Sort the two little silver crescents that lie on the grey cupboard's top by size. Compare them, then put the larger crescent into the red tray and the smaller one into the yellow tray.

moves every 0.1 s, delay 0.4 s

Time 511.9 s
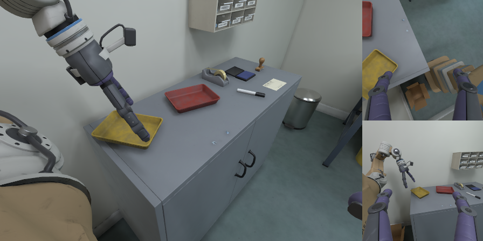C539 R544530273441507580581508559126t500426646i500574647e620521172 L477557324542591506539488409126t500575646i500426647e394510309

R500499499 L500499499
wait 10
L500499500499499499500
L501500503498497496500
L503502507497494494500e496514507
L505505509496492493500e496517509
L507507511494491492500e497521512
L509509512493490490500e498528515
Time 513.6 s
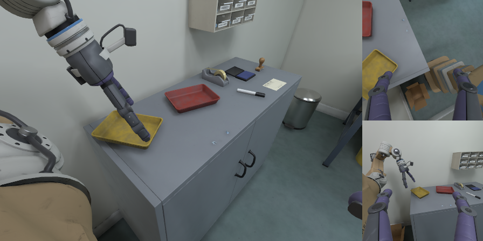C539 R544530273441507580580508559126t500426646i500574647e620521172 L477557324542590505540486409126t500575646i500426647e393512310

L513511513492490490500e501531520
L517514512491490491500e506531524
L521517511491491492500e511531526
L525519509491492494500e517530530
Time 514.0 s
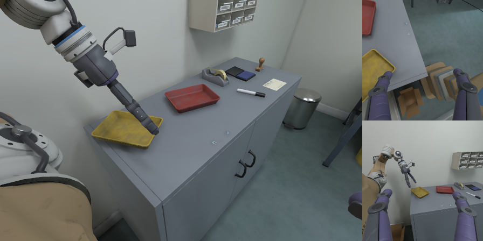C539 R544530273441507580580508559126t500426646i500574647e620521172 L480559329552586504548475416126t500575646i500426647e392521315

L528519506492493497500e524525533
L531520504494494499500
Re500502500 L532521502496495501500e534514532
L531521500499496504500e538507530
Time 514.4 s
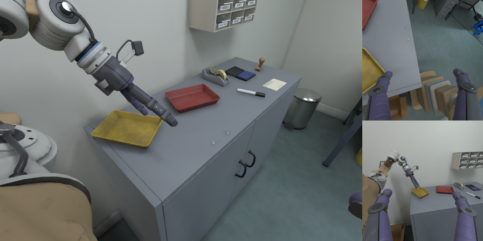C539 R544530273441507580581508559126t500426646i500574647e620521172 L488566334562578500554457428126t500575646i500426647e396534325

L529518501503497506500e542497526
L526518502506497508500e541490525
L521514505509496508500e541483518
L516511509512496509500e538479515
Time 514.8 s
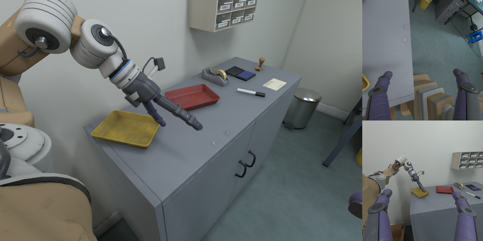C539 R544530273441507580581508559126t500426646i500574647e620522172 L501575336562578497559451436126t500575646i500426647e410540338

R499499498 L511508513514496509500e536476510
L507504516515496508500e532474505
L503500518515496507500e527474501
L501497518515496506500e523474499
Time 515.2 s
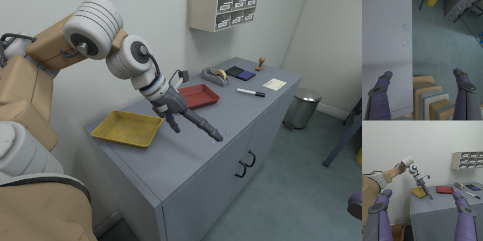C539 R544530273441507580581508559126t500426646i500574647e620522172 L510583339553584507567463435126t500575646i500426647e426534346

L499495517513496505500e519479498
L498494514511497504500e515482497
L498495510508498503500e511488498
L498496505505499501500e506493498
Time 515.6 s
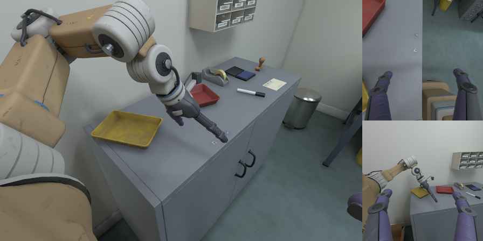C539 R544530273441507580581508559126t500426646i500574647e620522172 L513585346542586527573485434126t500575646i500426647e437523347

hold
L499498500501500500500
hold
hold
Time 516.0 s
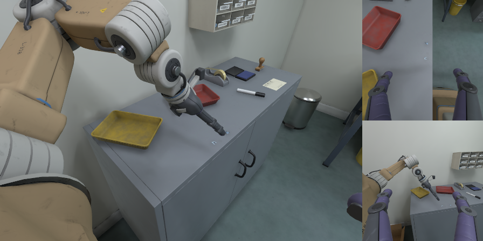C539 R544530273441507580581508559126t500426646i500574647e620522172 L512583352537584540576497435126t500575646i500426647e440518346

hold
hold
L499498498
hold
L499498498
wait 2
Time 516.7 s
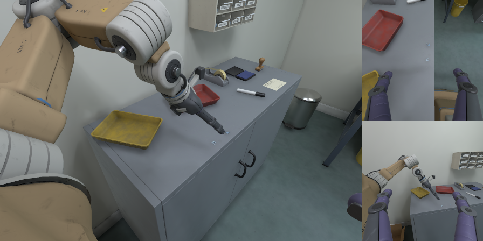C539 R544530273441507580581508559126t500426646i500574647e620522172 L512583353537583541576498435126t500575646i500426647e441517346

L503502502t500496500i500505500
L507506505500499500500t500488500i500512500e508500501
L511511508t500488500i500512500e512498500
L515513510501499500500t500490500i500511500e514500502
L517515513t500493500i500511500e517505503
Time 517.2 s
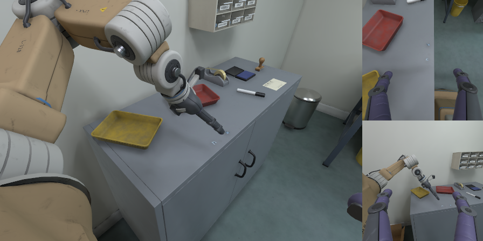C539 R544530273441507580580508559126t500426646i500574647e620522172 L512583353537583541576498435126t500574646i500426647e441518346

L519516514501499499500t500495500i500511500e518509504
L520516514501498499500t500495500i500511500e519509504
L520516514501498499500t500494499i500511498
L519516514501498499500t500493500i500511494
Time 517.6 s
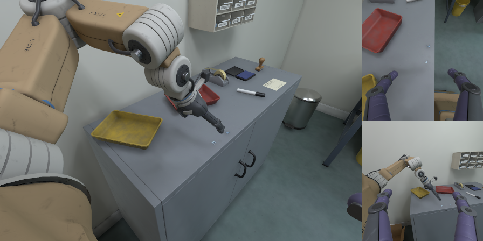C539 R544530273441507580581508559126t500426646i500574647e620522172 L517588357536583542577499436103t500561646i500441647e447518347

L518517514t500492500i500512489
L518518514501498500500t500492499i500513486
L517520513t500492496i500511490
L514519510501499499500t500492492i500510494
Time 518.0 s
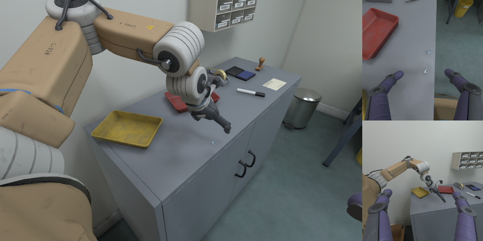C539 R544530273441507580581508559126t500426646i500574647e620522172 L526595363535583544579500439082t500553646i500455646e454522348

L510517507501499499500t500491490i500508498
L505514504t500488488i500506499
L503509501t500490491
L500504499t500493495
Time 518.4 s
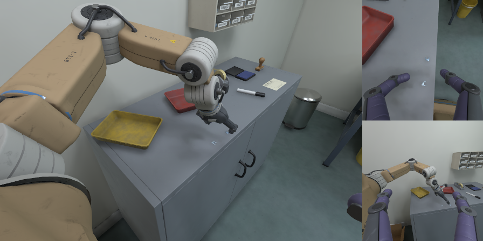C539 R544530273441507580581508559126t500426646i500574647e619522172 L533604369533583545580500440056t500543644i500470632e461527349

Lt500495499
L499499499t500495500
Lt500503502i500503499
L500499500t500497500i500501500
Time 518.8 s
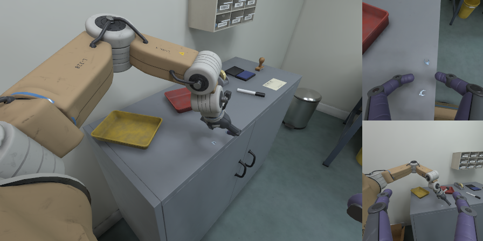C539 R544530273441507580581508559126t500426646i500574647e620522172 L536609371533582546581500441036t500529631i500477631e464530349

L504500504496498503500
L509501509491496507500
L514503514485494511500i500499500
L515504515482493512500
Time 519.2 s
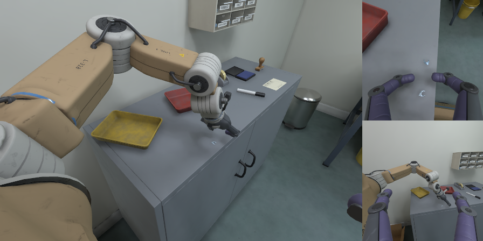C539 R544530273441507580580508559126t500426646i500574647e620522172 L536609371533582546581500441032t500527631i500478630e464530349

L513504512482493511500
L509505509484494509500e557508470
L506506507488495507500e555514468
L505504506492496504500
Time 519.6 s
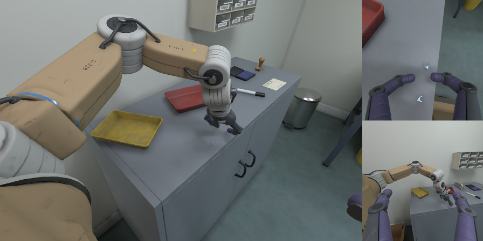C539 R544530273441507580581508559126t500426646i500574647e620522172 L540611376521592534584501446028t500523630i500478631e477530345

L504501503
hold
hold
hold
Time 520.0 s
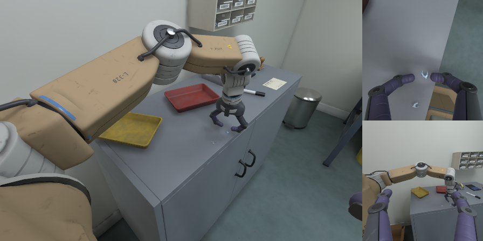C539 R543530273441507580581508559126t500426646i500574647e619521172 L543614379507599514588501453029t500523630i500477630e498535334

hold
hold
L497499498
L496499497
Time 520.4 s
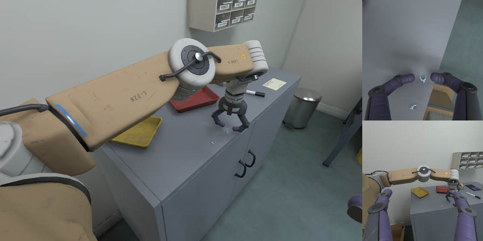C539 R544530273441507580581508559126t500426646i500574647e619521172 L544615380506599513589500454029t500523630i500477630e501537331

hold
L496499498
hold
hold
hold
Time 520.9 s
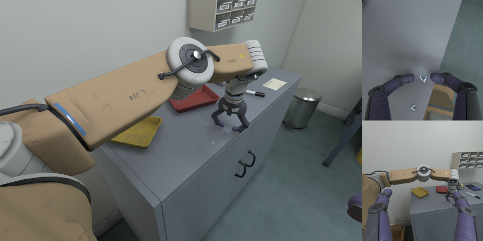C539 R544530273441507580580508559126t500426646i500574647e619521172 L544615380506599513589500454029t500523630i500477630e500537332

L497500497
L497502496
L496503495
L496503495
L496503496499500499500
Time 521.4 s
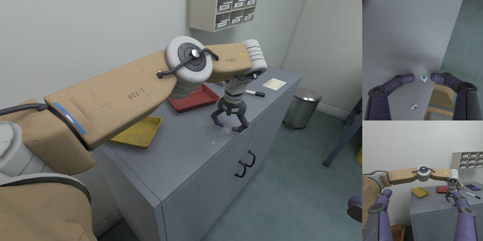C539 R544530273441507580580508559126t500426646i500574647e619521172 L544615380506599513589500454029t500523630i500477630e499537333

L497503496
L497503495
L497503496
L496503496
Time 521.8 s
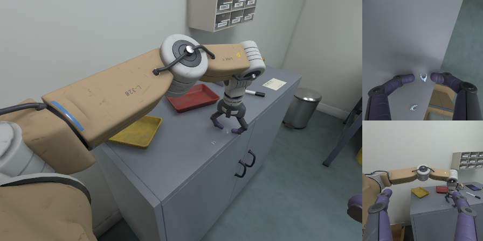C539 R544530273441507580580508559126t500426646i500574647e619521172 L543617378507599513589500454029t500523630i500477630e497536334

L498498498
L498498499
hold
hold
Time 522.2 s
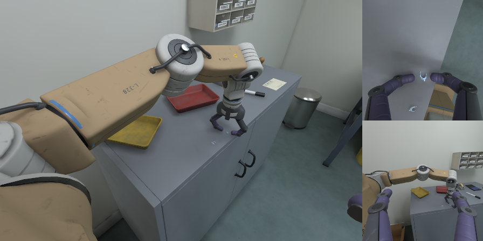C539 R544530273441507580580508559126t500426646i500574647e619522172 L543618377507599512589499454028t500523630i500478630e495536336

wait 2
Lt500496500i500504500
Li500505500
Lt500496500
Lt500497500i500505500
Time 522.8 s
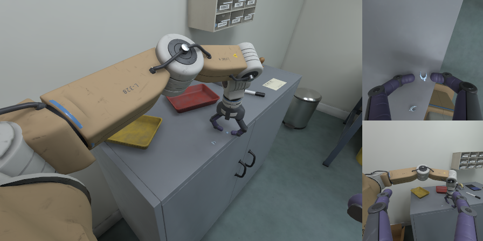C539 R544530273441507580580508559126t500426646i500574647e619521172 L543618378507599512589499454029t500523630i500477630e496536335

Lt500497500i500505500
hold
Lt500497500i500505500
Lt500497500i500505500
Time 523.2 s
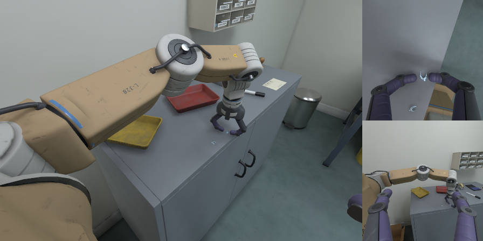C539 R544530273441507580580508559126t500426646i500574647e619521172 L543618378507599512589499454019t500518630i500482630e496536335

Lt500496500
Lt500496500i500505500
Lt500500499i500502499
Lt500499498i500505497
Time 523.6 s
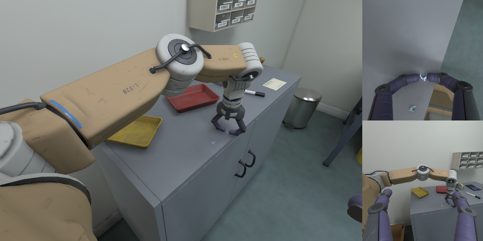C539 R544530273441507580580508559126t500426646i500574647e619521172 L543618378507599512589499454010t500515630i500488630e496536335

L498500499
Lt500496498i500506497
hold
hold
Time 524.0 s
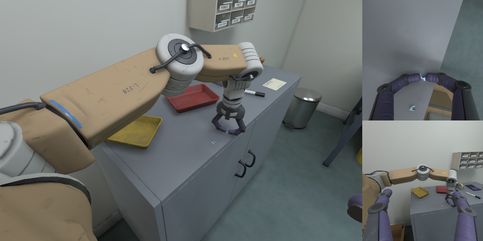C539 R544530273441507580580508559126t500426646i500574647e619522172 L543618378507599512589499454008t500514630i500489631e496536335

L498495499
L497490500
L494480504502500499500
L489472511505500498500
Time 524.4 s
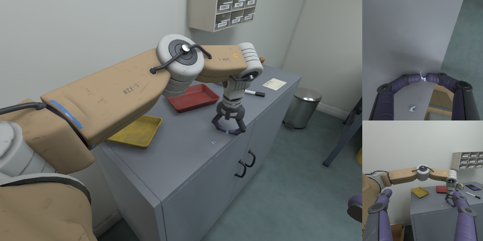C539 R544530273441507580580508559126t500426646i500574647e619521172 L543618378507599512589499454008t500514630i500489630e496537335

L481469525511498495500
L474472536516497492500
L469477545519497490500
L468484549520497490500
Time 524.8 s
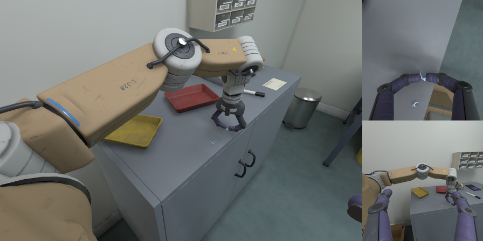C539 R543530273441507580580508559126t500426646i500574647e619521172 L541611380508598515589500454008t500514630i500489631e492531337

L467493550519497491500
L467499550517497492500
L467506551514497494500
L469512549510497496500
